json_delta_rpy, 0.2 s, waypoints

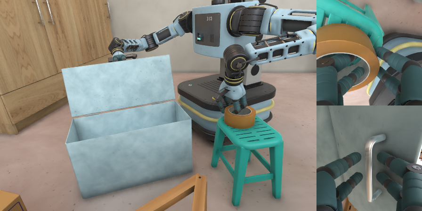R 538 -58 405, 16 88 -45, 9 45 89, 22, tips 19 -19 131, 19 19 131, -19 19 131, -19 -19 131. L 235 317 286, -19 -25 -95, 23 -95 20, 16, tips 19 16 131, 19 -17 131, -19 -16 131, -19 17 131. Camera 747 868 640, -34 -85 -40, -91 41 -8

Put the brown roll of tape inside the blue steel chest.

{"right": {"position": {"x": 0.0, "y": 0.3, "z": -0.3}, "thumb": {"thumb_x": 0.0, "thumb_y": -0.1, "thumb_z": 0.0}, "index": {"index_x": 0.0, "index_y": -0.4, "index_z": 0.1}, "middle": {"middle_x": 0.0, "middle_y": 0.1, "middle_z": -0.1}, "ring": {"ring_x": 0.0, "ring_y": -0.6, "ring_z": 0.0}}, "left": {"position": {"x": 0.0, "y": -0.1, "z": 3.6}, "grip": 0.00, "thumb": {"thumb_x": 0.0, "thumb_y": -11.4, "thumb_z": -4.8}, "index": {"index_x": 0.0, "index_y": 19.0, "index_z": -8.5}, "middle": {"middle_x": 0.0, "middle_y": 17.3, "middle_z": -7.1}, "ring": {"ring_x": 0.0, "ring_y": -18.2, "ring_z": -7.6}}}
